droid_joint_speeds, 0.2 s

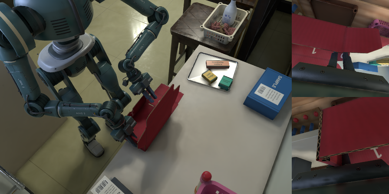R joints 13 14 -38 91 0 -62 34, 502 -104 746, 59 7 -80, -12 99 0, 9. L joints 41 33 -93 110 -4 -81 98, 419 113 780, 69 8 -72, -11 99 0, 16. Torso joints 433. Base. Camera 866 -389 1734, -41 41 -81, 75 66 -4

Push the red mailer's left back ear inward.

[0.00, 0.00, 0.00, 0.00, 0.00, 0.00, 0.00, 0.95, 0.00, 0.00, 0.00, 0.00, 0.00, 0.00, 0.00, 0.85, 0.000, 0.000, 0.000, 0.00]
